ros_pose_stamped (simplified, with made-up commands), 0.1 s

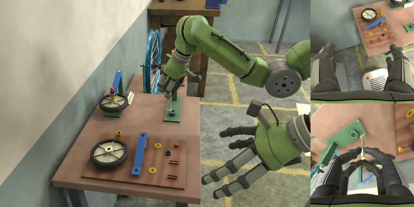R 503 -239 889, 30 -14 -94, 44 90 1, 3, tips 18 -7 146, 18 11 146, -18 5 146, -18 -5 146. L 341 133 957, 69 -17 -70, -28 -96 -5, 126, tips 18 74 147, 18 -74 147, -18 -74 147, -18 74 147. Base. Camera 420 490 1333, 14 -82 -56, -99 -17 -1
right_pose: {position: {x: 0.5030, y: -0.2387, z: 0.8886}, orientation: {x: 0.225, y: 0.960, z: -0.034, w: 0.162}}
right_gripper: {position: 0.0028}
right_thumb: {thumb_x: 0.0184, thumb_y: -0.0073, thumb_z: 0.1461}
right_index: {index_x: 0.0184, index_y: 0.0115, index_z: 0.1457}
right_middle: {middle_x: -0.0184, middle_y: 0.0050, middle_z: 0.1460}
right_ring: {ring_x: -0.0184, ring_y: -0.0053, ring_z: 0.1460}
left_pose: {position: {x: 0.3409, y: 0.1334, z: 0.9570}, orientation: {x: 0.911, y: -0.142, z: 0.385, w: 0.034}}
left_gripper: {position: 0.1261}
left_thumb: {thumb_x: 0.0184, thumb_y: 0.0740, thumb_z: 0.1466}
left_index: {index_x: 0.0184, index_y: -0.0741, index_z: 0.1465}
left_middle: {middle_x: -0.0184, middle_y: -0.0741, middle_z: 0.1465}
left_ring: {ring_x: -0.0184, ring_y: 0.0741, ring_z: 0.1465}
base: {forward: 0.0000, left: 0.0000, turn_left: 0.000}

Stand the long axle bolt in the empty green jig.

right_pose: {position: {x: 0.5025, y: -0.2430, z: 0.8779}, orientation: {x: 0.225, y: 0.960, z: -0.037, w: 0.163}}
right_gripper: {position: 0.0000}
right_thumb: {thumb_x: 0.0184, thumb_y: 0.0071, thumb_z: 0.1391}
right_index: {index_x: 0.0184, index_y: -0.0093, index_z: 0.1352}
right_middle: {middle_x: -0.0184, middle_y: -0.0168, middle_z: 0.1338}
right_ring: {ring_x: -0.0184, ring_y: 0.0165, ring_z: 0.1338}
left_pose: {position: {x: 0.3411, y: 0.1337, z: 0.9569}, orientation: {x: 0.911, y: -0.142, z: 0.385, w: 0.033}}
base: {forward: 0.0000, left: -0.0001, turn_left: 0.000}
